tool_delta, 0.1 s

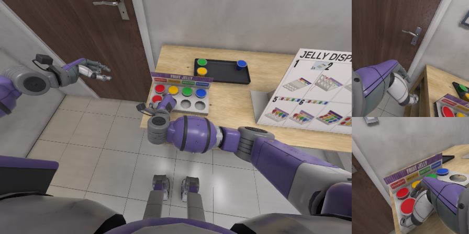R -84 461 309, -52 64 57, 74 0 67, 42, tips 15 7 124, 15 86 125, 7 43 74, -10 40 66. L -283 362 371, 76 61 22, 34 -8 -94, 22, tips 15 -21 124, 15 -73 125, 7 -43 74, -10 -41 66. Base. Head 3 65. Camera 504, 0 90 43, 100 0 0

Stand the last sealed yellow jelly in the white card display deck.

R514501480500500500501t500500500i500500500m500501499r500500499 L500500500500500500501t500500500i500500500m500499500r500500500
